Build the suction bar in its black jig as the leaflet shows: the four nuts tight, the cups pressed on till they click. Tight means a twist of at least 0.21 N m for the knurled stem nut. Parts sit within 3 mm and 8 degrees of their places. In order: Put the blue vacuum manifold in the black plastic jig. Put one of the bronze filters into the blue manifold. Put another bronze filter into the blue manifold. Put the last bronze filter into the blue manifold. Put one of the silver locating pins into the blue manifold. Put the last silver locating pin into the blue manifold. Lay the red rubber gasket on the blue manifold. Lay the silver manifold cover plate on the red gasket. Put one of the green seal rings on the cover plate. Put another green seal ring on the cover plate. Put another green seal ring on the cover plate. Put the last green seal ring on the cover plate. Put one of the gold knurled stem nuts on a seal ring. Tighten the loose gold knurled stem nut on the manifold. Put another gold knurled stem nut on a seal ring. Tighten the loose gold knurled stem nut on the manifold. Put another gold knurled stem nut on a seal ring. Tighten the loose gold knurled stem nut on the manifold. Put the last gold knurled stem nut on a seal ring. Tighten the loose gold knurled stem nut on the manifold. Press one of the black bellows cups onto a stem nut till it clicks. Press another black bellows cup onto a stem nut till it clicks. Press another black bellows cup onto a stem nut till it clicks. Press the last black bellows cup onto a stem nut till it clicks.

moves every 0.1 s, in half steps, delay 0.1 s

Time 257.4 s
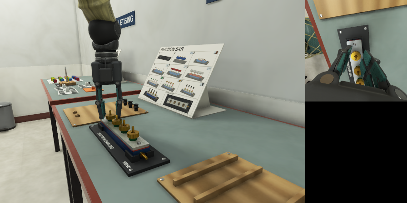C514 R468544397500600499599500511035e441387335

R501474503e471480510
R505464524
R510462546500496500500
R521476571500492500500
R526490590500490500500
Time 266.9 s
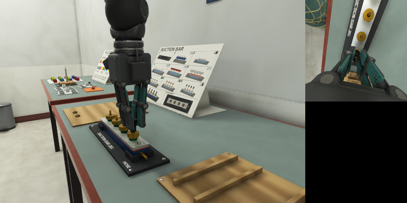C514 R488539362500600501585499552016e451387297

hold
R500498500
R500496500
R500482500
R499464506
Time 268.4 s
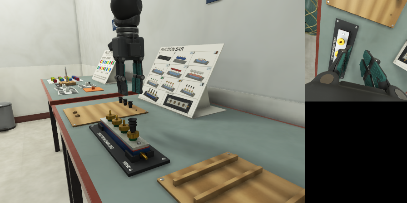C514 R482528409500600500585500552035e447390327

R487502601e494528573
R486500603e494528573
R486500603e492530572
R487500604e489534573
R488506602e489540573
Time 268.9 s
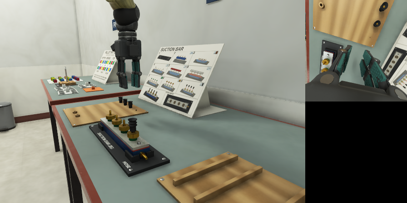C514 R478528438500600500585501552035e445398348

R488514600e491546574
R487532592e494554573
R490550580e495560571
R492562556e500556556
R495564532e504546540
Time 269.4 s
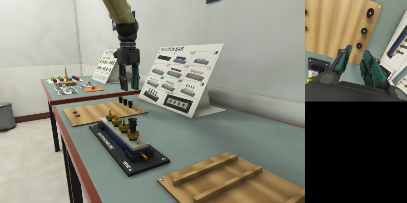C514 R476536460500600499585501552035e444410364

R500552512e505532524
R501536503e505520512
R500520500e504510505
R501510498e502504501
Re500500500
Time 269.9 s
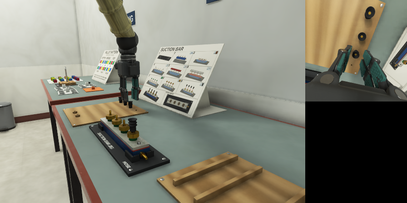C514 R475547463500600500585500552035e445419371

hold
hold
hold
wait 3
R500510500
R500520500
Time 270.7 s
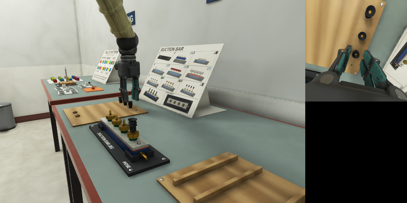C514 R476547463500600500585500552035e445419371

R500522500
R500518500
R498512499
R498506499
R500502500
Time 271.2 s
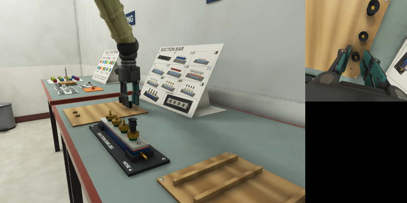C514 R476552463500600500585500552035e445422372

hold
R500500500500500500465
hold
hold
hold
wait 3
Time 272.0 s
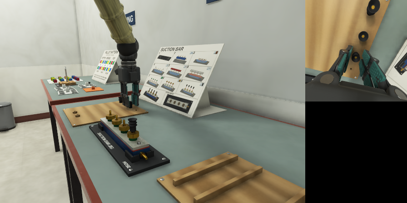C514 R476553463500600500585500552021e445422373

hold
hold
hold
hold
hold
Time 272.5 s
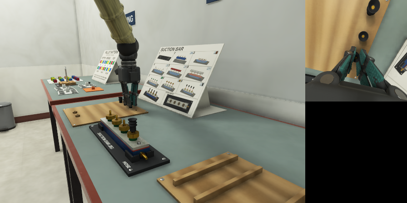C514 R476553463500600500585500552014e445422373

hold
R498480499e501492494
R499458497e498478485
R500430484e495456469
R500416465e495438453
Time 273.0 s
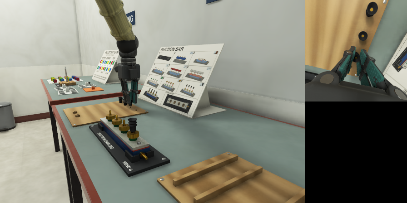C514 R476546462500600500585500552015e444416369

R503422437e497430438
R505442413e502434427
R506466399e506444422
R507482395e508452423
R506492392497500501500e509458426
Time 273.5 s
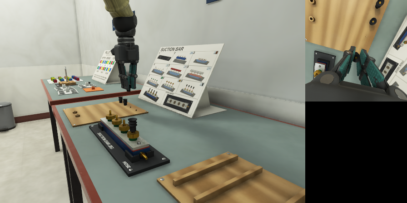C514 R476531444500600501585499552015e444401353

R505498389e509462426
R504500391e507466425
R504500391e504468426
R504500391e503470425
R506500392e503474425
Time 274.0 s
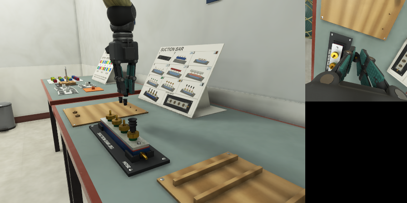C514 R478530411500600501585499552016e446389327

R507500390e501476424
R506502392e498478425
R504504403e499484434
R504506419
R502510441
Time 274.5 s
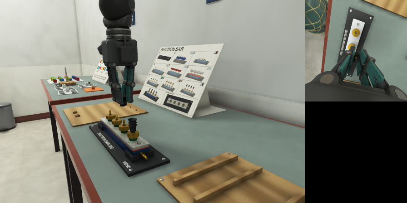C514 R479530384500600501585500552016e446384310

R501514463
R501514482
R502512497
R500508500
R499504502
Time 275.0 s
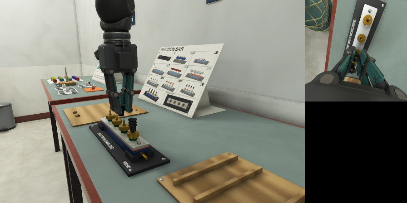C514 R480534375500600500585500552016e446384307

R499502502
R500502500
hold
hold
hold
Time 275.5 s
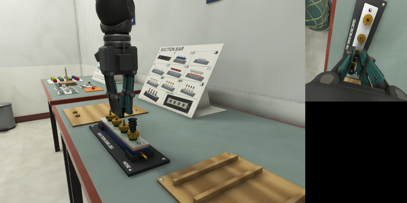C514 R480535375500600500585500552016e447384307

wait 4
R504500498499500502500
R509502493501500503500
R508504495
R501504498
R497504501
